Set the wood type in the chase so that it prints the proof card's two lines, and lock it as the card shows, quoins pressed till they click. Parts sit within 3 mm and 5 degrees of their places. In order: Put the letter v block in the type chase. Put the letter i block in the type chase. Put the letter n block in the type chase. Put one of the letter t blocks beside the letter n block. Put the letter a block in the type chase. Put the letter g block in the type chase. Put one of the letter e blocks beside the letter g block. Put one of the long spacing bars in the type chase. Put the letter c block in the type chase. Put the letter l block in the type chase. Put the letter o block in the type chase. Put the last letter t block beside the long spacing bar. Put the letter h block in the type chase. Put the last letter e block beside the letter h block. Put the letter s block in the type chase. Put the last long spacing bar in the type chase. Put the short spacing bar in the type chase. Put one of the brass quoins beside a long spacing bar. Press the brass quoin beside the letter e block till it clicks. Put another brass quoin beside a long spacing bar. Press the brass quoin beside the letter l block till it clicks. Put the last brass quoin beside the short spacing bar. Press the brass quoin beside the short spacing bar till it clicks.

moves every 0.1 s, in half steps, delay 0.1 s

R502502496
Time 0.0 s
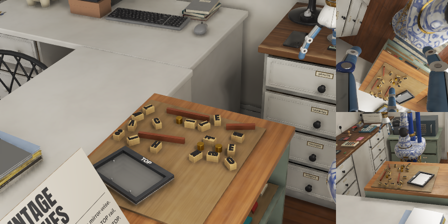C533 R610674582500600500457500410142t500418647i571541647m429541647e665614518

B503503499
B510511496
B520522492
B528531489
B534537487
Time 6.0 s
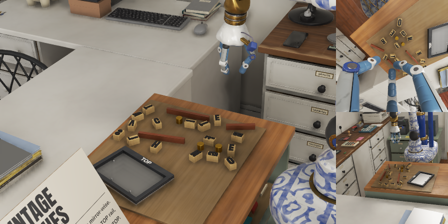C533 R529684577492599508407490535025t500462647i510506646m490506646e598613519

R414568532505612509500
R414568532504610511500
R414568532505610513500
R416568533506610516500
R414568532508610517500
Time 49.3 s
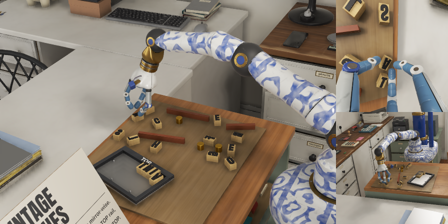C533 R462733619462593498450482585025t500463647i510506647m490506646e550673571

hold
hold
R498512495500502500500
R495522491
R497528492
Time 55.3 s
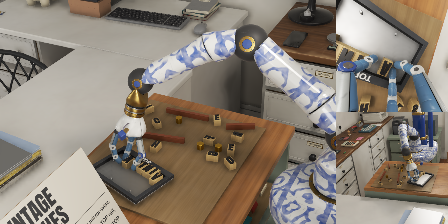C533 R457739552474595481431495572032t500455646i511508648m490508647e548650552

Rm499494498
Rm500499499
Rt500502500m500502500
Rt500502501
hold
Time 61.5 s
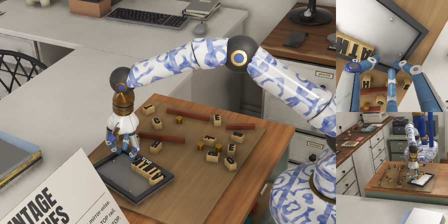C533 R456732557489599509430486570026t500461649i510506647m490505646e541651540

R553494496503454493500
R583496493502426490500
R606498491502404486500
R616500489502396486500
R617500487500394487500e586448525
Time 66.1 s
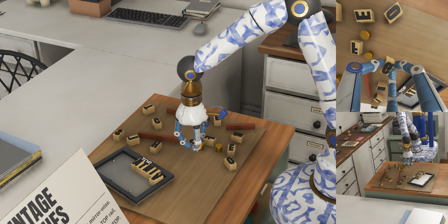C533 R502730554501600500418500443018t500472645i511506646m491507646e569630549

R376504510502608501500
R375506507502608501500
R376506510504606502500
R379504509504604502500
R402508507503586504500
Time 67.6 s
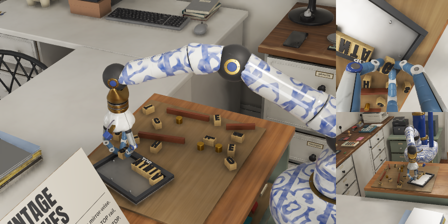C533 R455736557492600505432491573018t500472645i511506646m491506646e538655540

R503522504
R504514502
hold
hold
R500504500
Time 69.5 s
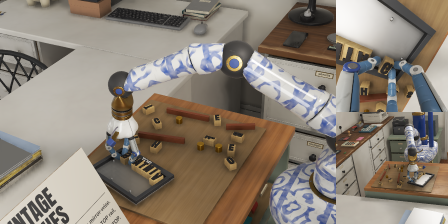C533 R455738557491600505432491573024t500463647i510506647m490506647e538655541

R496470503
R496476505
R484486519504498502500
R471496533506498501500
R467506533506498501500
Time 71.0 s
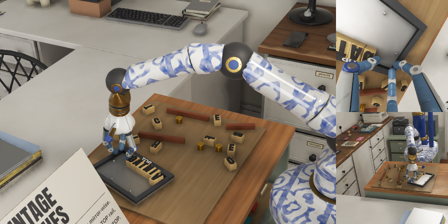C533 R454736560489599510431486571024t500463647i510506647m490506647e538655540

hold
R496500503t500497500
R495496506t500496501
Rt500498500
hold
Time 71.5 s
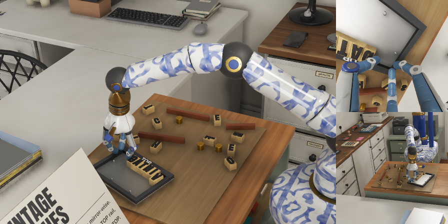C533 R453735560490599509431486571026t500461647i510506647m490506647e537656541

Rt500501500
hold
R500500500t500501500
R497488501
R500478504500502500500
R522486515497518501500
R547496527495538502500
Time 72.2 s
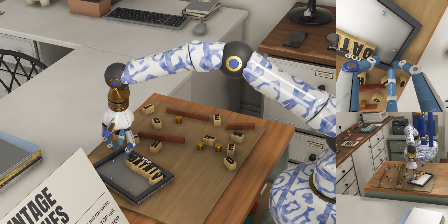C533 R455732562490599509435487575025t500462647i510506647m490506647e539654541

R577500539493560501500
R599502549490578502500
R607502555490586502500
R607500555491586500500
R607500555492586498500
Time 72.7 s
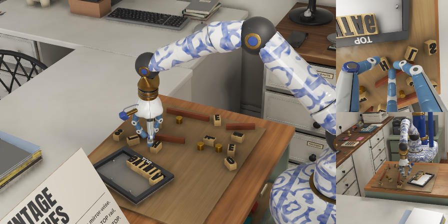C533 R480732575493600507501493600025t500462647i510506647m490506647e553638543

R609500556492586498500
R607502555495586497500
R607502555495586497500
R607502555495586497500e539478505
R607500555497586496500e536482508
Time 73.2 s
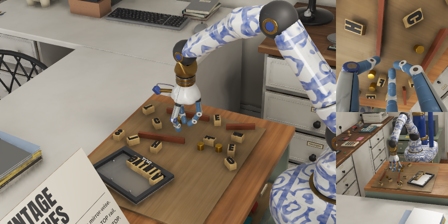C533 R510732591498600504575499566025t500462647i510506647m490506647e565630544

R607500555498586495500
R603502553498584495500
R583508544499568497500
R559510530501546498500
R530506516502524496500
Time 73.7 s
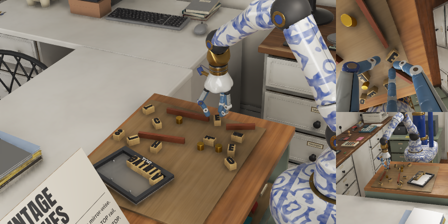C533 R535733604502600502600498503025t500462647i510506647m490506647e571628546

R509504504501508498500
hold
R500502500
R497504501
R493514501
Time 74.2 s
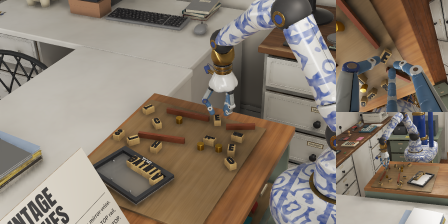C533 R536733605503600502600497499025t500462647i510506647m490506647e571628547

R490524502500502500500
R492530503
R497530501
R498522499500500500500
R496514500
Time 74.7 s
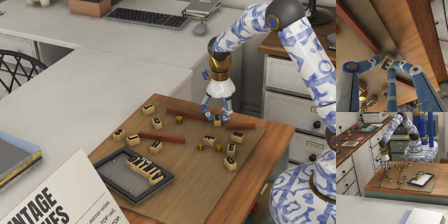C533 R534740605503600502600497498025t500462647i510506647m490506647e568631549

hold
hold
hold
Rt500509500
hold
hold
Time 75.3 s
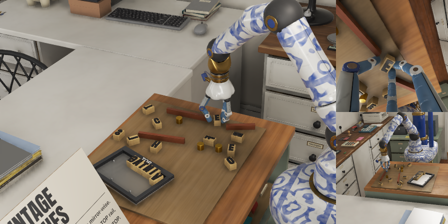C533 R533740605503600502600497498022t500467647i510506647m490506647e567631549

Rt500503500
Rt500504499i500499499
Rt500506499m500499499
Rt500507498i500498498
Rm499498499
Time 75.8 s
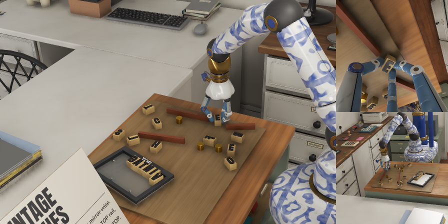C533 R533740605503600502600497498019t500472647i510507646m490507647e567631549

Rt500506498i499497499m499497499
Ri499496500m499496499
Rt500505498i499495500m499495500
Ri499494500m500494500
R500500500
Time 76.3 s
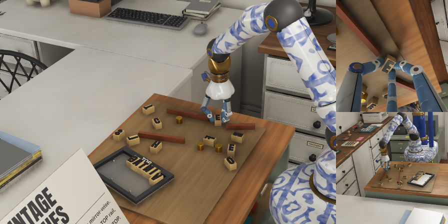C533 R533740605503600502600497498019t500471647i510506647m489505647e567631549

R500490500
R500478500
R500468500
R496462498500498500500
R477468487498482499500
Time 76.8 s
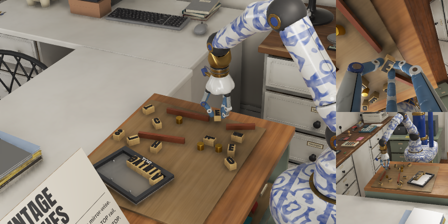C533 R533733605503600502600497499018t500471647i510505647m489505647e570629547

R454478476498462499500
R426492460497438501500
R405500448497420501500
R396504444497414501500
R396504444496412503500
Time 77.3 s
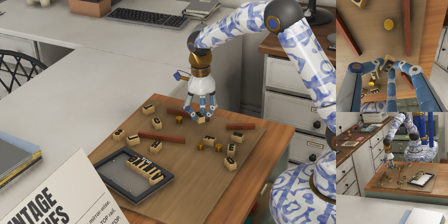C533 R512730593502600501582497557018t500471647i510505647m489505647e564631545

R396502444496414503500
R396502444498414504500
R396504444498414504500e463532507
R398504445499414502500e458540509
R398502445501412503500
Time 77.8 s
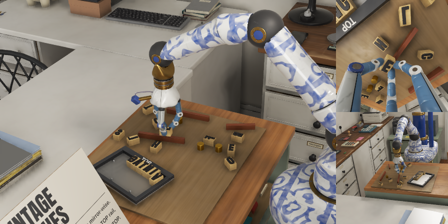C533 R484730577500600501512499599018t500471647i510505647m489505647e553640546

R394502443500412504500
R396504444500414504500
R401506447501416503500
R419508455501432503500
R442512468501452503500
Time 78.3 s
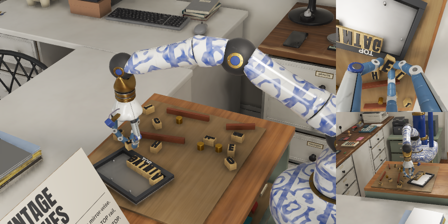C533 R457731562498600500439498579018t500471647i510505647m489505647e537659543

R469510485501474503500
hold
hold
R502500501
R501504498
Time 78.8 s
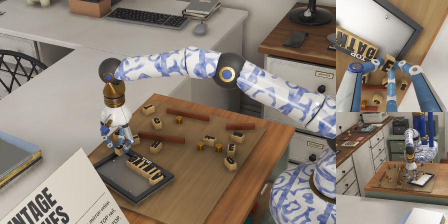C533 R453732560497600501430497571018t500471647i510505647m489505647e534664542

R502512496500498500500
R502522496500496500500
R503528499
R504530502
R504522502
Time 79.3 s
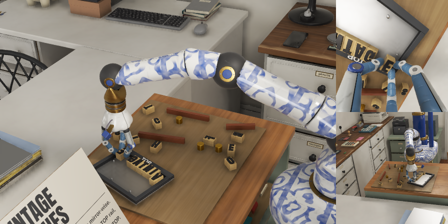C533 R453737560497600501429497570018t500471647i510505647m489505647e534664542

R504512502
R502506501
hold
hold
Rt500493500i501501499m501502500
Rt500488499i501502498m501503499
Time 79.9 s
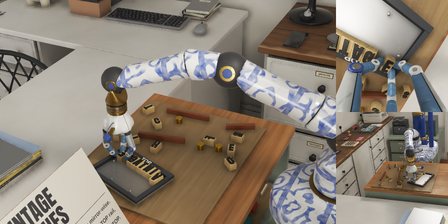C533 R454738560497600501429497570019t500470647i510505647m490505647e534664543

Rt500485499i502503498m501504499
R500502500t500491500i501501500m500502500
Rt500493502i501501502m499503501
R501502498501498498500t500495503i499501502m498504502
Rt500497505i498501502m497505503
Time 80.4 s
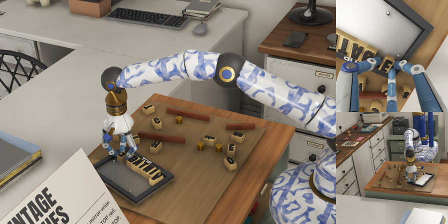C533 R454738560498600501428498570023t500464646i510505646m490505646e534665543

R501502498500500500500t500498504i498502502m497505503
R500504500t500499503m497505503
Rt500499500i500500499
Rt500498498i501500498m499505501
Rt500497496i502499498m500504500
R499502502t500494496m500504499
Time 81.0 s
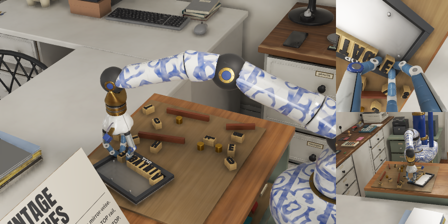C533 R454738560498600500428498570022t500466647i509506646m489506648e533665542

R498490504t500495496i501500501m501504499
R498478504t500496498m501504499
R496474503t500500501
R496478503t500503503m500498500
R483486512507502508500t500504503m500497501
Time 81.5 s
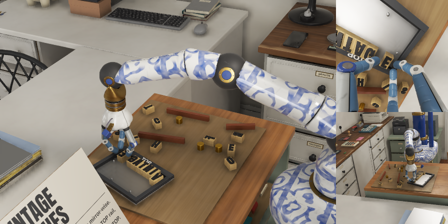C533 R453734561497600501428498570026t500462644i511506647m490509646e533665542

R471494524513504515500
R469500527513502515500t500502501m500498500
R474506527512502512500
R486516516507502508500
R496524503
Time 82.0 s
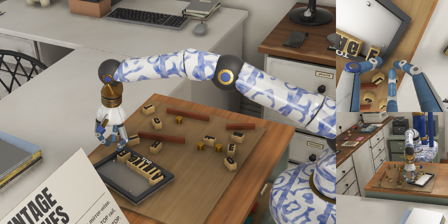C533 R446733567487599510431484571022t500466647i511506647m490506646e533666541

R507518494
R515508487
R516502485
R515502487
R512502488
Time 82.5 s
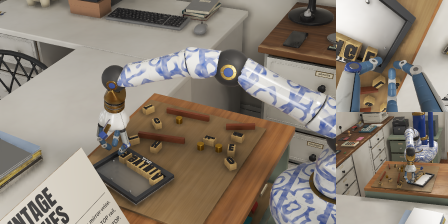C533 R448736564486598511431483571022t500466647i511506647m490506646e535660541

R511500490
hold
hold
R496500503
R495498506
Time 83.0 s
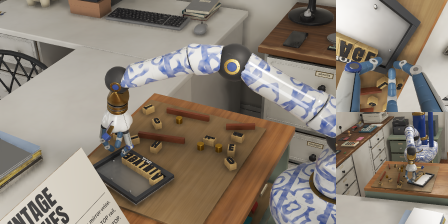C533 R450736563486598511431483571022t500466647i511506647m490506646e536658541

hold
hold
hold
R497488501
R498476504500496500500
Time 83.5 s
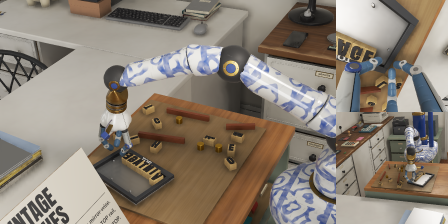C533 R449735564486599511431483571022t500466647i511506647m490506646e536659541

R512482508502476496500
R528496516503454493500
R543502525503426488500
R554502530505404485500e537480544
R560502533505396485500
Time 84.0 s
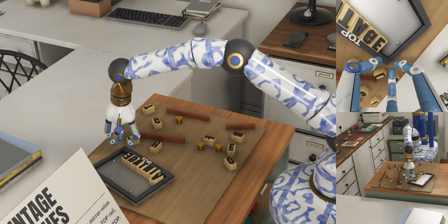C533 R458732569489599508404488524022t500466647i511506647m490506646e542654547

R560502533503394484500
R561502531501394485500
R560502533500392487500
R560502533499392488500
R558502532496396489500
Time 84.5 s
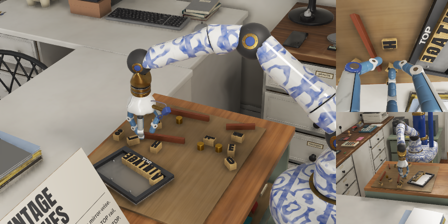C533 R473732577495600503422499437022t500466647i511506647m490506646e554650559

R548508525497416492500
R533514518498442495500
R518510509497468496500
hold
hold
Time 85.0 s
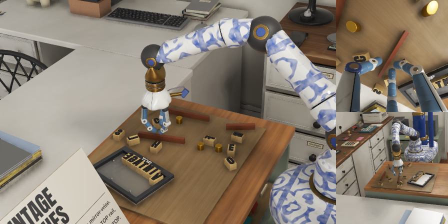C533 R483733582500600500470500405022t500466647i511506647m490506646e559650564

R500504500500500500500
hold
R501504498
R502514492e503500504
R504526486500502500500e502502505
